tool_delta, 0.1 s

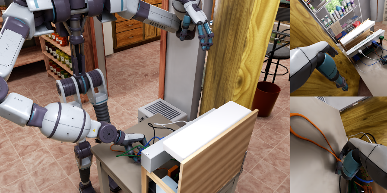R 2 865 835, 48 81 -33, 63 -6 78, 0, tips 23 43 133, 27 72 135, 9 55 80. L 218 392 1090, 0 100 0, -60 0 80, 119, tips 21 13 152, 30 -130 154, 6 -130 154. Camera 873, 0 53 85, 100 0 0

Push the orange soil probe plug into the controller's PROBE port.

R500498490500500500499t503515492i503484491m500501499 L500500500
